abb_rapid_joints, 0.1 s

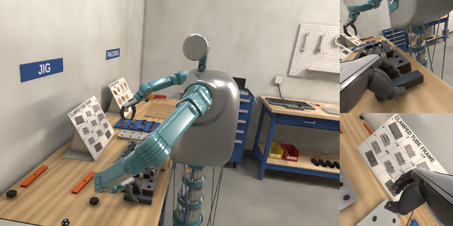R joints 71 71 -88 113 56 -43 34, 462 -300 168, 0 0 -100, 94 35 0, 30, tips 15 24 124, 24 70 125, 7 70 125. L joints 49 61 -93 79 134 -68 -92, 241 296 23, -50 -15 -85, -1 98 -17, 20, tips 15 -29 124, 24 -65 125, 6 -64 124. Torso joints 430. Base. Camera 47 1239 733, 9 -95 -30, -99 -12 10
T_ROB_R: MoveAbsJ [71.2,70.9,-87.5,113.2,55.7,-43.4,34.3], vmax, fine, tool0;
T_ROB_R: g_MoveTo 30.3;
T_ROB_R: Set_thumb [15.2,24.3,124.0];
T_ROB_R: Set_index [24.1,69.6,125.1];
T_ROB_R: Set_middle [7.0,69.5,125.3];
T_ROB_L: MoveAbsJ [49.3,60.8,-92.8,79.5,134.1,-68.4,-91.6], vmax, fine, tool0;
T_ROB_L: g_MoveTo 20.3;
T_ROB_L: Set_thumb [15.1,-29.0,124.0];
T_ROB_L: Set_index [24.2,-64.7,125.4];
T_ROB_L: Set_middle [5.9,-63.8,124.5];
Set_torso [430.2];
Set_base [0.0,0.0,0.0];

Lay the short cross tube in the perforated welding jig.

T_ROB_R: g_MoveTo 30.0;
T_ROB_R: Set_thumb [15.4,23.5,124.0];
T_ROB_R: Set_index [24.1,69.7,125.1];
T_ROB_R: Set_middle [6.9,69.6,125.3];
T_ROB_L: MoveAbsJ [52.2,65.6,-91.4,87.3,132.9,-69.3,-86.4], vmax, fine, tool0;
T_ROB_L: g_MoveTo 5.5;
T_ROB_L: Set_thumb [17.4,-46.0,119.2];
T_ROB_L: Set_index [23.1,-56.7,123.1];
T_ROB_L: Set_middle [5.5,-57.2,121.8];
Set_base [-0.1,0.0,0.0];
